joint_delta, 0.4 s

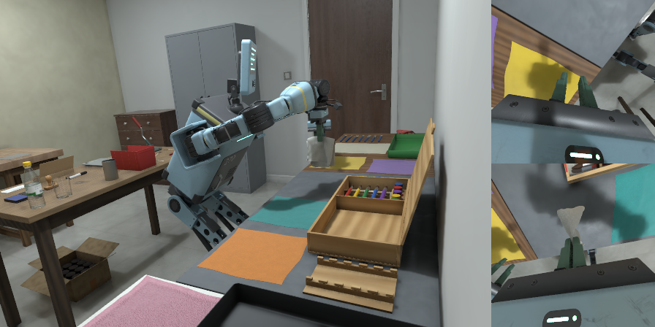R joints 144 12 -85 73 -75 104 -116, 558 -40 216, 0 0 -100, -1 -100 0, 3. L joints 145 46 -96 110 -75 93 -12, 489 213 133, 1 0 -100, -97 -25 -1, 22. Torso joints 278. Base. Camera 924 -1411 495, -46 85 -25, 89 45 -9

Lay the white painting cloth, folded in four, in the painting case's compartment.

R500501500501500500500501 L499498500499499500501500 B509459500
